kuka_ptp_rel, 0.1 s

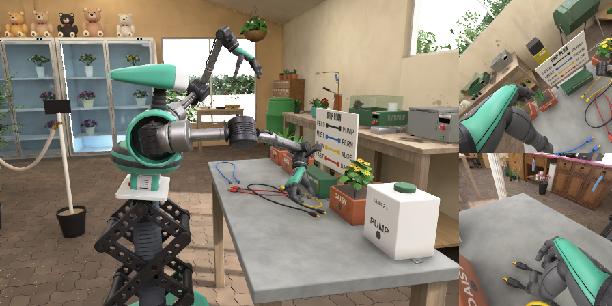R joints 104 14 -120 55 -86 106 20, 583 -238 893, 31 -38 -87, -88 -47 -11, 12, tips 17 28 106, 17 67 108, 6 43 75, -10 40 66, -22 39 60. L joints 134 41 -64 83 86 -115 41, 451 206 1361, 0 0 -100, -100 0 0, 96, tips 15 12 123, 21 -106 124, 4 -106 125, -13 -107 122, -28 -104 102. Torso joints 233. Base. Camera 148 -1309 1324, 14 97 -21, 99 -14 -2

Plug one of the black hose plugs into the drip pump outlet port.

R: PTP_REL {A1 -0.46, A2 -0.50, A3 0.08, A4 -1.43, A5 0.10, A6 -0.04, A7 -0.40}
R: GRIP(12.7)
